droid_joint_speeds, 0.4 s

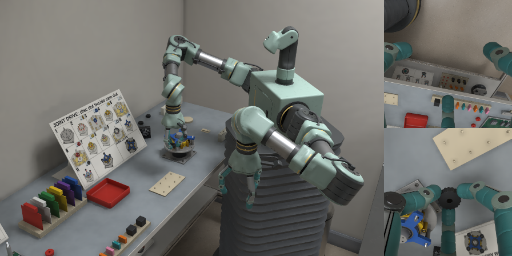R joints 113 33 -116 119 -103 82 -110, 423 -137 149, 1 1 -100, 97 -24 1, 23, tips 0 -18 147, 18 10 146, -17 10 146. L joints 107 78 -78 124 -128 144 82, 327 393 268, 0 0 -100, 1 100 0, 92, tips 0 54 147, 47 -27 147, -46 -27 146. Torso joints 337. Base. Camera 731 1304 1004, -23 -85 -47, -97 25 1

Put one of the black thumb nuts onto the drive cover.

[0.21, 0.49, -0.26, 0.32, -0.09, -0.01, -1.23, 0.94, 0.000, 0.000, 0.000, 0.000, 0.000, 0.000, 0.000, 0.000, 0.000, 0.00, 0.00, 0.00, -0.01, 0.00, 0.00, 0.00, 0.35, 0.000, 0.000, 0.000, 0.000, 0.000, 0.000, 0.000, 0.000, 0.000, 0.000, 0.000, 0.000, 0.000]
